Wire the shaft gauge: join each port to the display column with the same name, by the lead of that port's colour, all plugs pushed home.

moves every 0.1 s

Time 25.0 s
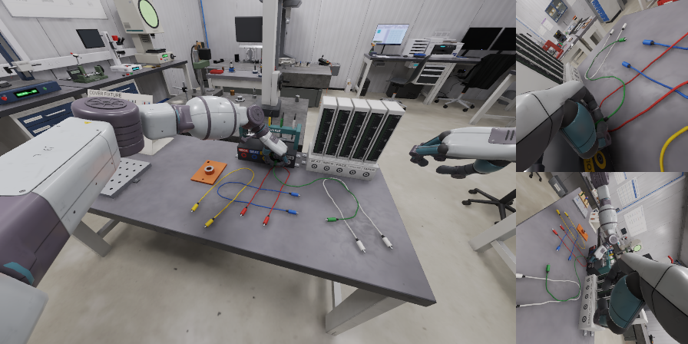C541 R608569330512585551415483550009t524537633i526579635m508554593e663570198 L521628409506598518406499535000t528455633i527429634m509444579e414546340

L499501495500500500500t499479488i504521486
L499500494t499483490i504518489m500500498
L499500494t499487493i503514491m500499497
L499500496t499491496i502511494
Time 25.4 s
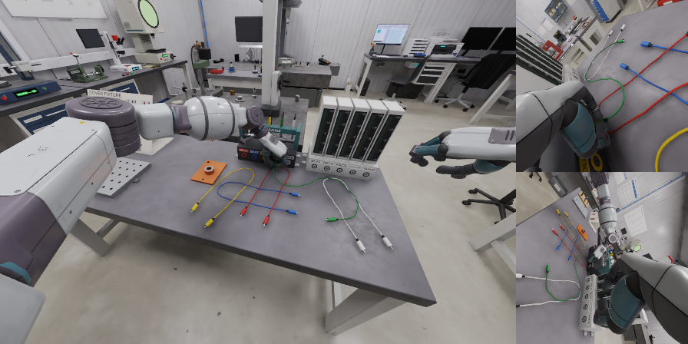C541 R608569330512585551415483550009t524537633i526579635m508554593e663570197 L520628407506598519406499535000t527455632i527428635m509444578e413546339

L499500498t499492496i502510494m500499500
L499500499m500501501
hold
hold
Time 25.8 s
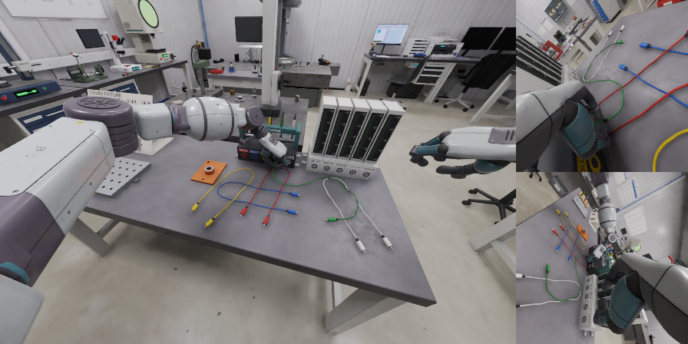C541 R608569330512585551415483550009t524537633i526579635m508554593e663570197 L520628406506598518406499535000t526455632i528428635m509444577e412546339

hold
Lm500500501
hold
L500501502499498500500
L499503504498495500500
L499503505497494500500
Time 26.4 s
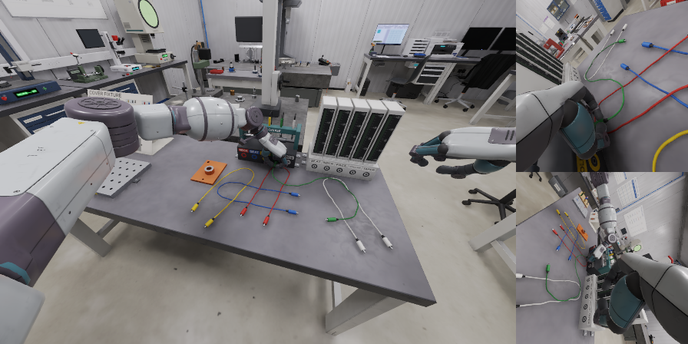C541 R608569330512585551415483550009t524537633i526579635m508554593e663570198 L520628407505598517405500532000t526455632i528428635m509444578e412546339

L501502505
L502500504
L501499504
L501498504t500490496i502512493
